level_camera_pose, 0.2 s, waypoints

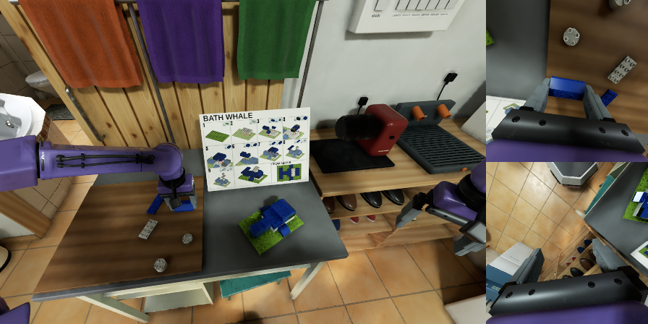R 398 397 190, 0 100 0, -82 0 57, 94. L -196 551 362, 0 100 0, -99 0 -11, 62. Base. Camera 635, 0 70 71, 100 0 0
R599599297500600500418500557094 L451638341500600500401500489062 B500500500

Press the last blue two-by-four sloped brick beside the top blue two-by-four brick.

R600599298 L466634339500600500401500511053
